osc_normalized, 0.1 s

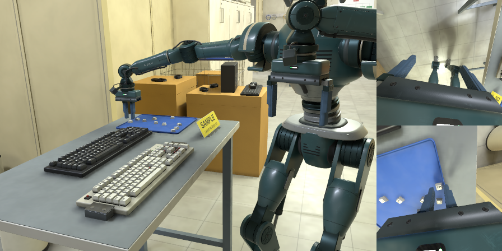R 274 -759 36, 0 0 -100, 37 -93 0, 23. L 489 170 228, 0 0 -100, 0 -100 0, 110. Base. Camera 1171 509 419, -68 -68 -28, -70 72 -3

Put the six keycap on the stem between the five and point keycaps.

[0.000, 0.000, -0.019, 0.001, 0.000, -0.007, 0.58, 0.000, 0.000, 0.000, 0.000, 0.000, 0.000, -1.00, 0.000, 0.000, 0.000]
